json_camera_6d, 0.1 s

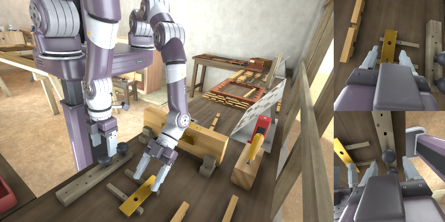R -216 124 597, -8 89 45, -82 -31 48, 72. L -64 219 542, -46 86 -22, -82 -32 48, 62. Base. Camera 504, 7 -89 -45
{"right": {"position": [-0.216, 0.124, 0.597], "rotation": [-0.568, 0.333, -0.753, -0.820, -0.314, 0.479], "gripper": 0.072}, "left": {"position": [-0.064, 0.219, 0.542], "rotation": [-0.344, -0.400, -0.850, -0.816, -0.320, 0.481], "gripper": 0.062}, "base": [0.000, 0.000, 0.000]}

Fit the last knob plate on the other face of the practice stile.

{"right": {"position": [-0.216, 0.124, 0.597], "rotation": [-0.568, 0.333, -0.753, -0.820, -0.314, 0.479], "gripper": 0.072}, "left": {"position": [-0.073, 0.238, 0.540], "rotation": [-0.352, -0.396, -0.848, -0.813, -0.318, 0.487], "gripper": 0.062}, "base": [0.000, 0.000, 0.000]}
